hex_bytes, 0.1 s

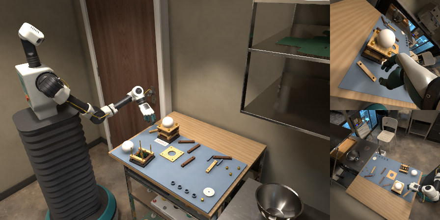R -140 882 1431, 0 100 0, 63 0 -77, 25, tips 15 27 124, 24 66 125, 6 67 125, -10 41 66, -21 40 59. Base. Camera 983, -2 48 87, 100 5 0

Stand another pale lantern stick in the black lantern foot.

8297F78578077FE900BE7800800800800800800800800800800800800800800800800800800
